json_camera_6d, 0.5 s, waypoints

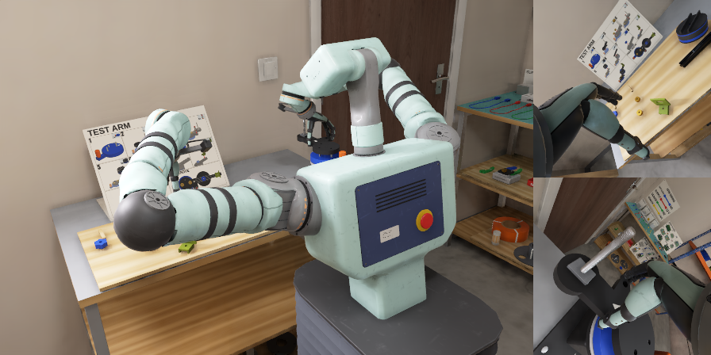R 180 -126 1563, 11 92 37, 86 -28 44, 71, tips 13 -2 105, 18 82 106, 3 82 106. L -225 29 1085, 5 91 41, 49 33 -80, 81, tips 13 10 103, 18 -89 104, 3 -90 105. Base. Camera 692, -5 -91 -41
{"right": {"position": [0.180, -0.126, 1.563], "rotation": [-0.506, -0.269, 0.820, 0.855, -0.281, 0.436], "gripper": 0.071, "thumb": [0.013, -0.002, 0.105], "index": [0.018, 0.082, 0.106], "middle": [0.003, 0.082, 0.106]}, "left": {"position": [-0.225, 0.029, 1.085], "rotation": [0.869, -0.241, 0.432, 0.492, 0.333, -0.804], "gripper": 0.081, "thumb": [0.013, 0.010, 0.103], "index": [0.018, -0.089, 0.104], "middle": [0.003, -0.090, 0.105]}, "base": [0.000, 0.000, 0.000]}

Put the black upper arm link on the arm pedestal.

{"right": {"position": [0.180, -0.116, 1.568], "rotation": [-0.504, -0.270, 0.820, 0.856, -0.278, 0.435], "gripper": 0.056, "thumb": [0.013, 0.029, 0.104], "index": [0.016, 0.058, 0.107], "middle": [0.005, 0.071, 0.106]}, "left": {"position": [-0.225, 0.029, 1.085], "rotation": [0.869, -0.242, 0.432, 0.492, 0.332, -0.804], "gripper": 0.081, "thumb": [0.013, 0.010, 0.103], "index": [0.018, -0.089, 0.104], "middle": [0.003, -0.090, 0.105]}, "base": [0.000, 0.000, 0.000]}
